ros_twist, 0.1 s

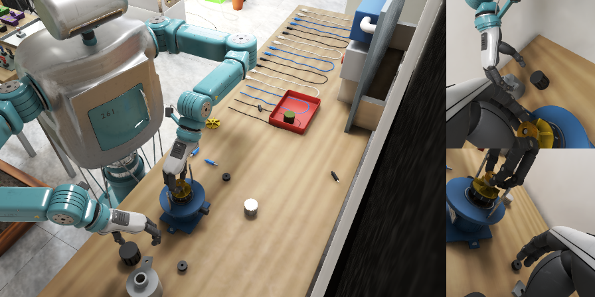R 531 -216 113, 0 0 -100, 65 76 0, 67, tips 15 6 124, 21 88 126, 4 88 125. L 491 -41 152, -1 1 -100, -34 94 1, 19, tips 15 -28 124, 21 -63 126, 4 -62 125. Camera 1016 -354 920, -50 46 -73, 70 71 -3

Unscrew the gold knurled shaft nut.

right_twist: {linear: {x: 0.000, y: 0.000, z: 0.000}, angular: {x: 0.00, y: 0.00, z: 0.00}}
right_gripper: {position: 0.067}
right_thumb: {thumb_x: 0.000, thumb_y: 0.000, thumb_z: 0.000}
right_index: {index_x: 0.000, index_y: 0.000, index_z: 0.000}
right_middle: {middle_x: 0.000, middle_y: 0.000, middle_z: 0.000}
left_twist: {linear: {x: 0.000, y: 0.004, z: 0.006}, angular: {x: -0.07, y: -0.02, z: 1.77}}
left_gripper: {position: 0.004}
left_thumb: {thumb_x: 0.000, thumb_y: 0.000, thumb_z: 0.000}
left_index: {index_x: 0.000, index_y: 0.000, index_z: 0.000}
left_middle: {middle_x: 0.000, middle_y: 0.000, middle_z: 0.000}
